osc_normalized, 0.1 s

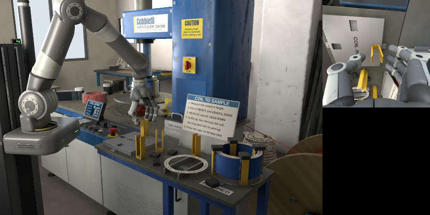R 427 300 110, 6 4 -100, 58 81 7, 61, tips 0 -43 176, 30 41 178, 0 42 179, -30 41 178. Base. Camera 712 -1057 496, -14 96 -23, 99 14 -1

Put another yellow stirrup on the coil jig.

[0.000, 0.001, 0.021, 0.000, 0.000, 0.000, 0.18, 0.000, 0.000, 0.000, 0.000, 0.000, 0.000, 0.000, 0.000, 0.000, 0.000, 0.000, 0.000, 0.000, 0.000, 0.000]
